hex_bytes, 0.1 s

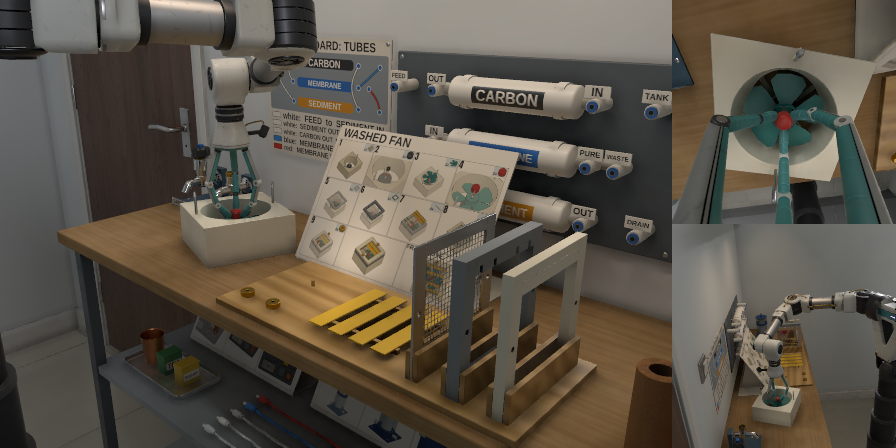R -225 433 1364, 0 100 0, 10 0 -99, 22, tips 0 -17 199, 16 8 199, -15 8 199. Base. Camera 513, 0 32 95, 100 1 0

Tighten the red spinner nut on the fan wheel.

7FF8017F57FF801AA8F53800800800800800800800800800800800800
